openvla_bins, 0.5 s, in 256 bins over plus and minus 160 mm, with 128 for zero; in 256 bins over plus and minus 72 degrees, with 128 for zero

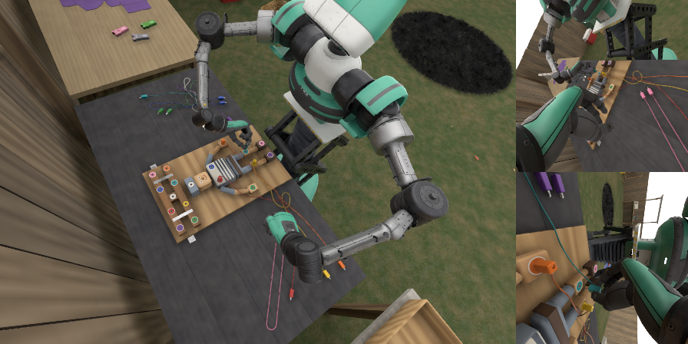R -48 -113 1015, 46 75 48, 62 -66 43, 2, tips 21 35 125, 21 59 126, 5 45 116, -9 33 67, -20 34 60. L 51 176 717, -32 44 84, 4 89 -46, 9, tips 21 -30 124, 21 -63 125, 5 -44 116, -9 -33 67, -20 -34 60. Base. Camera 928, 12 -46 -88

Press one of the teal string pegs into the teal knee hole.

128 131 133 128 128 127 0 128 128 128 128 128 128 128 128 128 128 128 128 128 128 128 128 128 128 128 128 128 25 128 128 128 128 128 128 128 128 128 128 128 128 128 128 128 128 128 128
